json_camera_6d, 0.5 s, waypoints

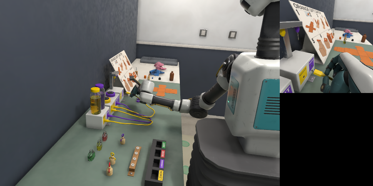R -60 13 1346, -58 59 56, 20 -57 80, 0, tips 18 36 106, 20 52 108, 7 45 62, -10 43 56, -22 42 51. Base. Camera 573, 5 -93 -37
{"arm": {"position": [-0.060, 0.013, 1.346], "rotation": [-0.791, -0.575, -0.209, 0.200, -0.566, 0.799], "gripper": 0.000, "thumb": [0.018, 0.036, 0.106], "index": [0.020, 0.052, 0.108], "middle": [0.007, 0.045, 0.062], "ring": [-0.010, 0.043, 0.056], "little": [-0.022, 0.042, 0.051]}, "base": [0.000, 0.000, 0.000]}

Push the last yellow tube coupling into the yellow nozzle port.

{"arm": {"position": [-0.066, 0.037, 1.359], "rotation": [-0.910, -0.402, -0.102, 0.202, -0.643, 0.738], "gripper": 0.000, "thumb": [0.019, 0.047, 0.100], "index": [0.021, 0.041, 0.101], "middle": [0.007, 0.045, 0.062], "ring": [-0.010, 0.042, 0.056], "little": [-0.021, 0.042, 0.051]}, "base": [0.000, 0.000, 0.000]}
